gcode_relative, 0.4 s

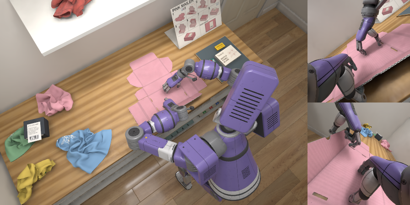R 519 -68 837, 1 0 -100, 14 99 1, 70, tips 16 2 124, 21 88 125, 4 87 125, -12 90 122. L 407 39 857, 4 0 -100, -100 5 -4, 32, tips 16 -14 108, 16 -79 108, 6 -44 74, -10 -40 66. Base. Camera 31 455 2212, 32 -24 -92, -57 -82 2

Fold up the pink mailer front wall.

T1 G91 G1 X0.0 Y0.0 Z0.0 A0.0 B0.0 C0.0 S68.2
T2 G91 G1 X48.5 Y0.7 Z8.0 A0.6 B4.8 C-0.1 S29.5
T2 M100 (thumb) 0.5 -1.5 -1.3
